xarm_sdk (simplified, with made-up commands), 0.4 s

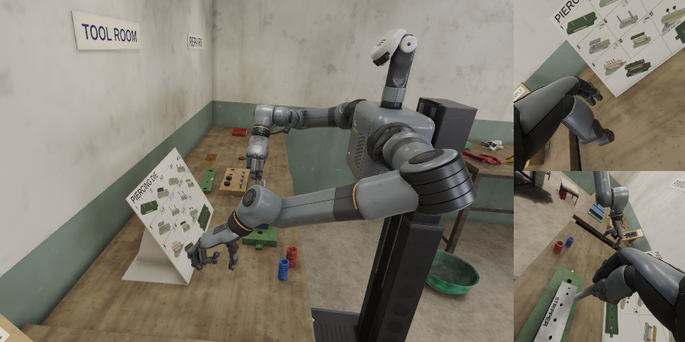R 447 7 219, 1 3 -100, 14 99 3, 7, tips 17 36 123, 24 56 124, 6 61 125, -14 42 56. L 519 360 110, 0 1 -100, -100 -4 0, 65, tips 17 -6 123, 27 -87 125, 6 -87 125, -13 -40 66. Base. Camera 385 976 633, 7 -92 -38, -99 -10 6
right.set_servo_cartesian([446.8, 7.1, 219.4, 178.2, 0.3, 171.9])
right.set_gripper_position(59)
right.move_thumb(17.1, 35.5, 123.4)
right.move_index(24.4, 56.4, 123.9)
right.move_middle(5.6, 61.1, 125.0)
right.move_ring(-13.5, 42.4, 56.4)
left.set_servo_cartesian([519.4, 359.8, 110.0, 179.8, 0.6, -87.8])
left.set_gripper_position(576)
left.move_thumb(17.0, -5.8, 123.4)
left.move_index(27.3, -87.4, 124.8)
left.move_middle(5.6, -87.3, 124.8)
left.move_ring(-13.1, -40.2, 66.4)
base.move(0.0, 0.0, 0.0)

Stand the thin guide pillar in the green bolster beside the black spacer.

right.set_servo_cartesian([420.5, 72.1, 189.0, 177.9, 0.2, 182.2])
right.set_gripper_position(0)
right.move_thumb(20.1, 59.7, 113.4)
right.move_index(23.4, 46.6, 119.9)
right.move_middle(5.6, 45.2, 117.1)
right.move_ring(-13.3, 42.0, 56.7)
left.set_servo_cartesian([519.3, 359.8, 110.2, 179.8, 0.5, -87.8])
left.move_thumb(16.9, -5.9, 123.5)
left.move_index(27.4, -87.2, 124.8)
left.move_middle(5.6, -88.1, 124.1)
left.move_ring(-13.3, -40.2, 66.5)
